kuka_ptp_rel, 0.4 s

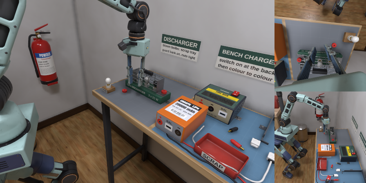R joints 2 23 15 91 -6 67 -29, 526 79 97, 0 0 -100, -67 74 0, 36. Torso joints 241. Base. Camera 271 -541 417, 34 80 -49, 92 -38 3

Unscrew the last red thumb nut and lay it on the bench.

PTP_REL {A1 8.25, A2 8.84, A3 3.84, A4 -13.00, A5 -3.76, A6 5.41, A7 -36.96}
GRIP(38.8)
